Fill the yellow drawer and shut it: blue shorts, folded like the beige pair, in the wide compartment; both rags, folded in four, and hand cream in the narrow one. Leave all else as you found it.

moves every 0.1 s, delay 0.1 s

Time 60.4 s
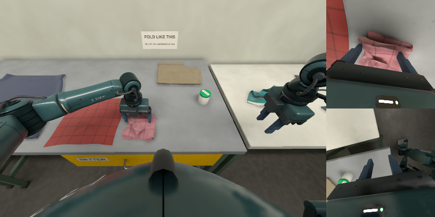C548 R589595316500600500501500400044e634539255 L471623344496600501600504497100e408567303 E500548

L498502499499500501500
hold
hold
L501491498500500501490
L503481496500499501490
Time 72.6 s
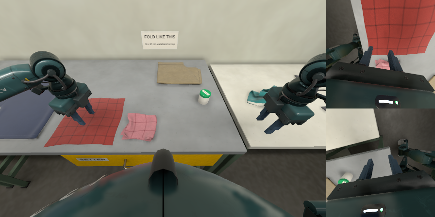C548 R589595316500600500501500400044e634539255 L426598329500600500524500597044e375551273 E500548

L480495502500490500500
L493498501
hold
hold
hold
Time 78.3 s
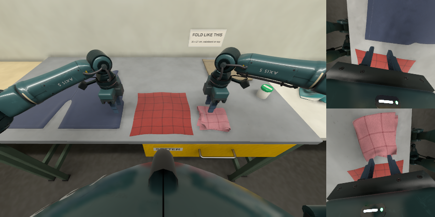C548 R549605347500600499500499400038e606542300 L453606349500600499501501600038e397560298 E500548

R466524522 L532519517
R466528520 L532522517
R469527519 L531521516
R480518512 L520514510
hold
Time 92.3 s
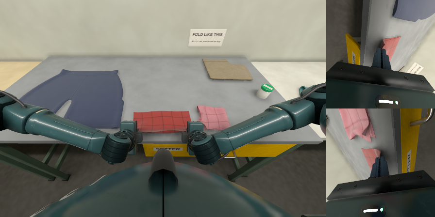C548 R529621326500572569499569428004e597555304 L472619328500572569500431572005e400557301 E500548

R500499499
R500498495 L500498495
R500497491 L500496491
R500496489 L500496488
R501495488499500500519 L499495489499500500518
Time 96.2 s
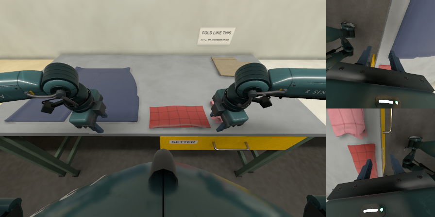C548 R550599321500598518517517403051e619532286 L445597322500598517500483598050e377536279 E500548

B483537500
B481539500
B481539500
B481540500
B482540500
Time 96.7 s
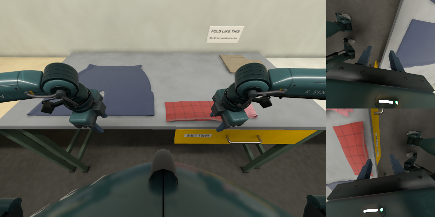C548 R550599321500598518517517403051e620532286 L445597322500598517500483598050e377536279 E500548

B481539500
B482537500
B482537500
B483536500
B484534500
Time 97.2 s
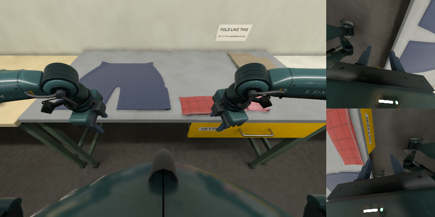C548 R550599321500598518517517403051e618532285 L445597322500598517500483598050e375536279 E500548

B485532500
B486530500
B487526500
B489524500
B490521500
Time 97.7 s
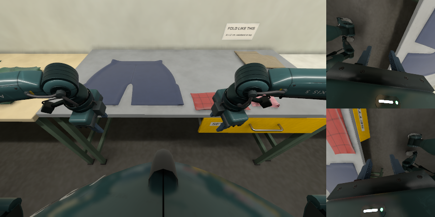C548 R550599321500598518517517403051e619532285 L445597322500598517500483598050e376536279 E500548

B492518500
B493514500
B495510500
B497506500
hold
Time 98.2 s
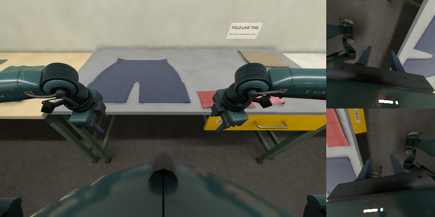C548 R550599321500598518517517403051e620532285 L445597322500598517500483598050e377536279 E500548

hold
hold
hold
R500500500
hold
hold
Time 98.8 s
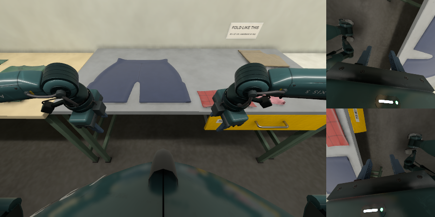C548 R550599321500598518517517403051e620532285 L445597322500598517500483598050e377536279 E500548

E493499
E471498
E439495
E406493
E384492
E379491
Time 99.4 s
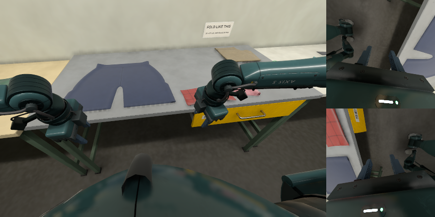C547 R531599329496598517536517408051e607533308 L428598309496598517480483597050e371536254 E489547

E393492
E423494
hold
hold
hold
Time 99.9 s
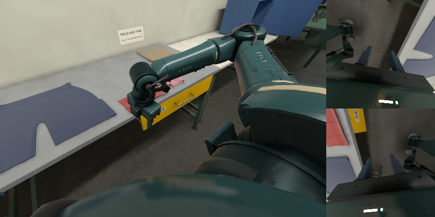C545 R480600332488598513577517438051e557533350 L401598263488598513436483574050e377537187 E459545

hold
hold
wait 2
R516504513501501501480
R532509527501503502500
R541512533501504502500
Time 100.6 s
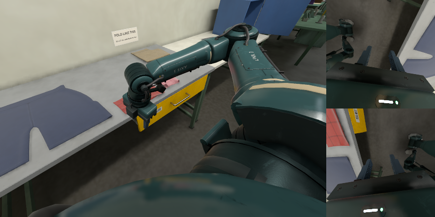C545 R481600333488598514578518440047e558534351 L400598261488599513434483573050e379537184 E458545

R540511532501503502500
R539511532502503502500
R539511532502503502500
R539511532502503502500
R539511532502504502500
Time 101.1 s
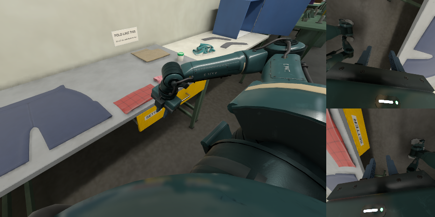C545 R501606350484597517573523435031e584540339 L400598261488598513434483573050e378537184 E458545

R539511533502504502500
R539511532501503502500
R539510532501503502500
R539510533502504502500e517504479
R538510532502504502500e512505483
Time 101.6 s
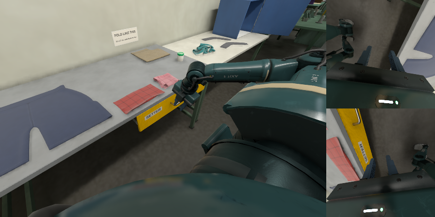C545 R522612368481596520568527432031e599542325 L400598261488598513434483573050e378537184 E458545

R536512532502503503500e510503487
R523517533505502505500e502502496
R509523534508501507500
R501524535510500508500
R500526535510500508500
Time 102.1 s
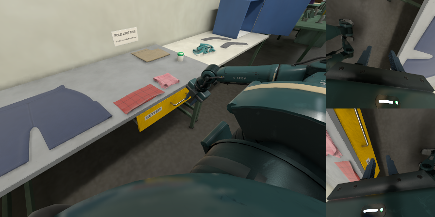C545 R536620385474593528562538431031e602544322 L400598261488598513434483573050e378537184 E458545

R500526535510500509500
R499525535509499509500
R499520529508500507500
R499516524507500506500
R499514520506500505500
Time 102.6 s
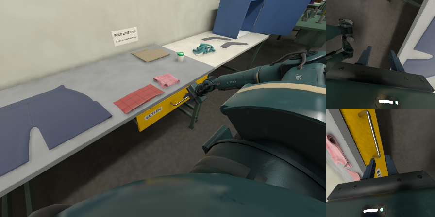C545 R537633403462582542555557439031e594544331 L400598261488598513434483573050e378537184 E458545

R500514519505500504500
R500513518505500504500
R500513517505500504500
R500512517505500504500
R501511514504500503500
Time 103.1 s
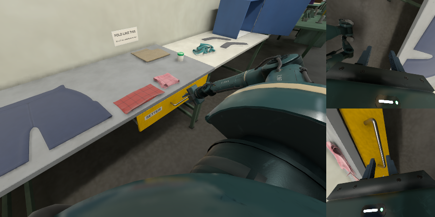C545 R537640413455574550549567445031e587549336 L400598261488598513434483573050e378537184 E458545

R501506507
R500501502501500501500
hold
hold
hold
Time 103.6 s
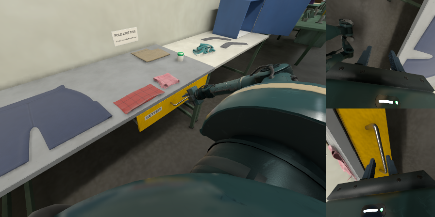C545 R537643417453571553547571447031e586555336 L400598261488598513434483573050e379537184 E458545

R499504501
R498509503
R497511503
R496511503e494514501
R496510504e494514500
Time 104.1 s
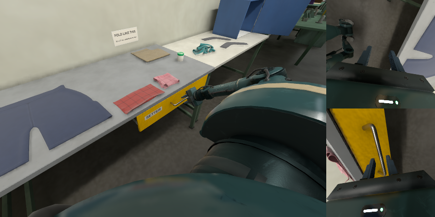C545 R536647418453571553547571447031e584558337 L400598261488599513434483573050e379537184 E458545

R495510505e492513501
R494508507e491512502
R494509506
R496505504
hold
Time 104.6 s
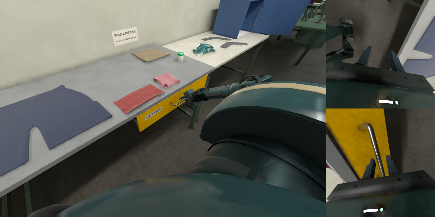C545 R533652421453571553547571447031e580565337 L400598261488599513434483573050e379537184 E458545

R500500500
R500500500500500500469
R500500500
hold
hold
hold
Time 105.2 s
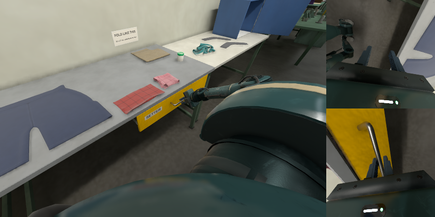C545 R533651421452570553547571448012e579565338 L400598261488598513434483573050e378537184 E458545

hold
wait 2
R505502495
R509502491
R513502486
R516502483e518497488
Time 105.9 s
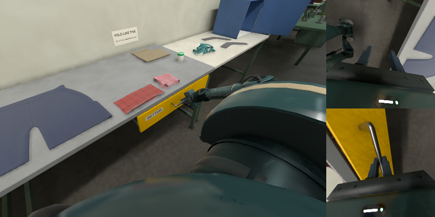C545 R535651419453570553547571448012e581565337 L400598261488599513434483573050e379537184 E458545

R519502479e521497485
R521502477e521495484
R522502476e520494485
R522502476e519495485
R521502477e518497484
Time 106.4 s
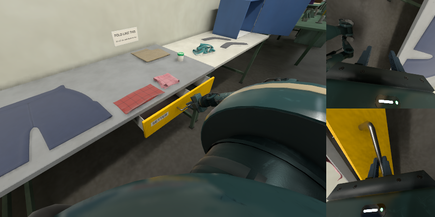C545 R544651409453570554547572448012e591563329 L400598261488599513434483573050e379537184 E458545

R520503478e517499482
R519503478e516500481
R520503477e516500479
R521503476e516501477
R521503476e516502474
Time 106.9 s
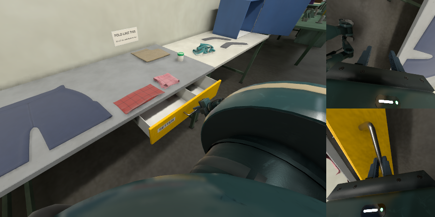C545 R554651398453570554547572448012e601562318 L400598261488599513434483573050e379537184 E458545

R521503476e514504475
R521503477e513504473
R521503476e512505471
R521503476e510506471
R521503476e508508471
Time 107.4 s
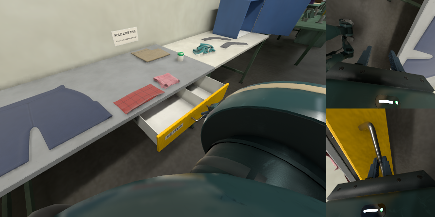C545 R566651385453570553547571448012e609564301 L400598261488599513434483573050e379537184 E458545

R521503477e507509467
R521503476e505512465
R521503476e503512465
R519503479e500513469
R516503483e498512475
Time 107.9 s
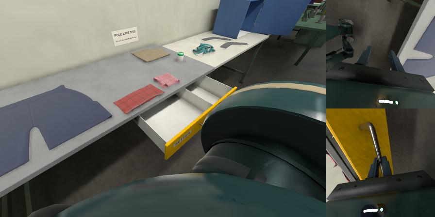C545 R575651375452570553547571448012e612568287 L400598261488599513434483573050e379537184 E458545

R510503489e498508485
hold
hold
hold
R506503494499500499507e499504492
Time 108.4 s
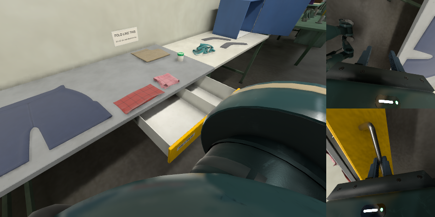C545 R578651372452570553547571448012e611572280 L400598261488598513434483573050e379537184 E458545

R510503489e497508484
R513503485e496510480
R513503485e495510482
R513503486e493511481
R513503486e492512482
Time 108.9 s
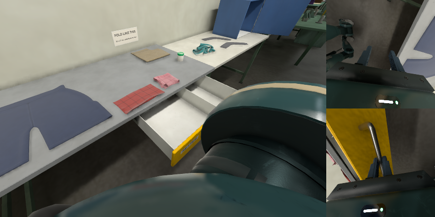C545 R583651366452570553547571448012e609575272 L400598261488598513434483573050e379537184 E458545

R513503486e492511482
R513503486e492511483
R513503486e491511484
R513503486e491511485
R513502486e490511486
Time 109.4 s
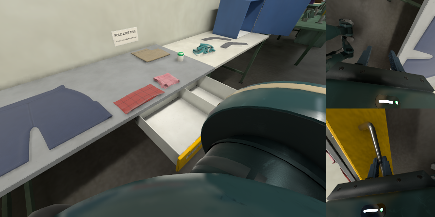C545 R589651360452570553547571448012e605581264 L400598261488599513434483573050e379537184 E458545

R513502486e489511487
R513502486e489510489
R513502486e490510490
R513502486e489510490
R513502486e490510491
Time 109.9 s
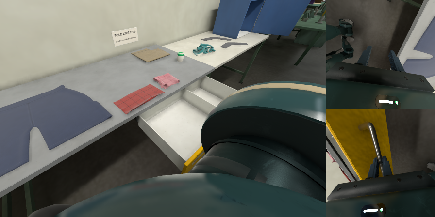C545 R595651353452570553547571448012e600587257 L400598261488599513434483573050e379537184 E458545

R512502487e493505492
R512502487
R508502491
hold
hold
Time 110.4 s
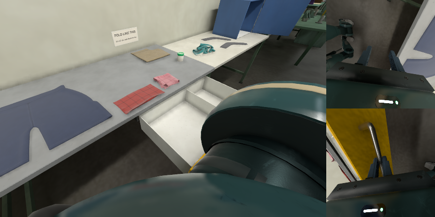C545 R599651348453570553547571448012e597589254 L400598261488598513434483573050e379537184 E458545

hold
R502502499499500500520
hold
R500500500500500500500
hold
hold
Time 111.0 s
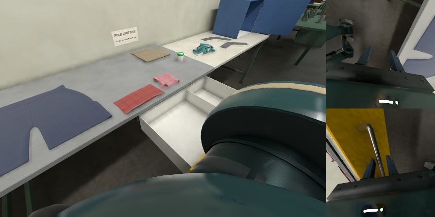C545 R599651348452571552547571447032e597589254 L400598261488599513434483573050e378537184 E458545

hold
R502498498
R505493494e499499494
R508489491e496502492
R508487491e495502492
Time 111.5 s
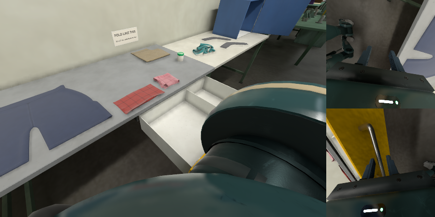C545 R601649346453571553547571447032e597589253 L400598261488599513434483573050e378537184 E458545

R508487491e496500493
R508488491e495502494
R504482490497501499508e496499490
R497472487491504496500e496496485
R493464484487506493500e496496485
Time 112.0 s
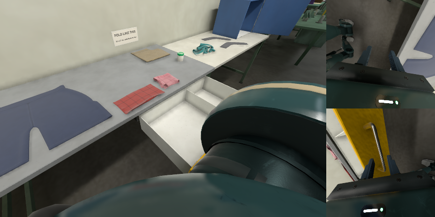C545 R604641341454573551548568444040e594589248 L400598261488598513434483573050e378537184 E458545

R492462484486506493500e497497490
R492462484485506493500e498501498
R492461484485507493500e502499502
R485466489487505493504e508494504
R472475498490501493500
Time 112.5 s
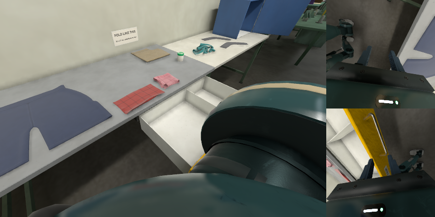C545 R599620332471589534547544424040e593588244 L400598261488599513434483573050e379537184 E458545

R463482504492498494500
R460484506493497494500
R459484506493497494500
R460484505494498494500
R460483505494498494500
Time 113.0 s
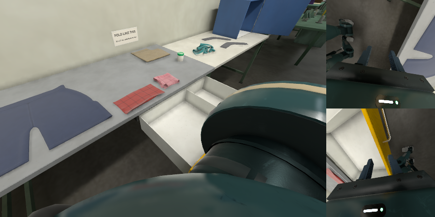C545 R580610334482596520554527420044e601583252 L400598261488598513434483573050e379537184 E458545

R460483506493497494500
R460484506493497494500e512492556
R460484506494498494500
R459485505495498495500e507477561
R456491504496498497500e506470557
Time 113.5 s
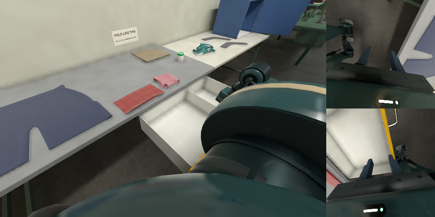C545 R559602337493599508560511420044e608579278 L400598261488598513434483573050e378537184 E458545

R453496502498498499500e498472555
R453496502499498499500e492474556
R452495503499498500500e487468558
R451496503498498500500e481461559
R452496503498498500500
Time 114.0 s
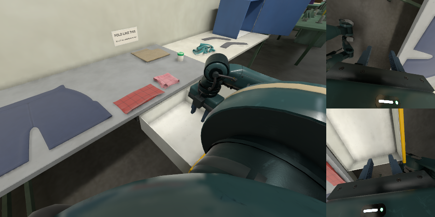C545 R534599338497600504563505422044e606562310 L400598261488598513434483573050e378537184 E458545

R452496503499498500500
R452496502499498500500
R452495503498498500500
R452496503498498500500
R451496503
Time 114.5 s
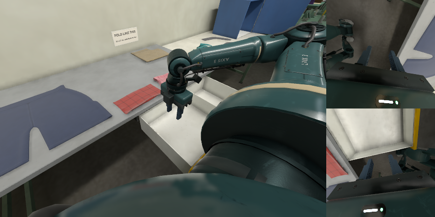C545 R510597340501600501566501425044e586530337 L400598261488598513434483573050e378537184 E458545

R461497502499498501500
R478498501
hold
hold
hold
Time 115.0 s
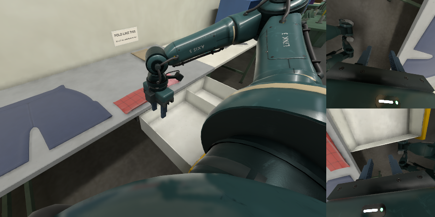C545 R497596340501600500567500426044e567517344 L400598261488598513434483573050e378537184 E458545

E508500
E531499
E564497
E597494
E622492
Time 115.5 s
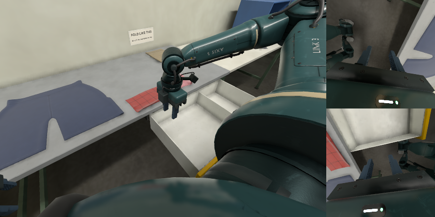C544 R513596340500600500555500417044e584517332 L406598276490598514446483582050e372537204 E467545

E632492
E626493
E604494
E570496
hold
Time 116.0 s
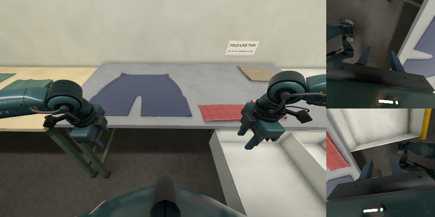C542 R574597311500600500495500400044e627518263 L450599324501598517505483598050e380538285 E503542

hold
hold
hold
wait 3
B502501498
B507505493
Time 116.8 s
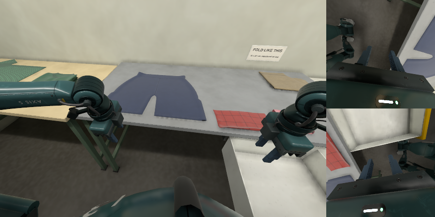C542 R581597304500600500486500401044e629518252 L458599328502598517514483598050e385538295 E508542

B513511487
B519516480
B525521474
B530525469
B534528465
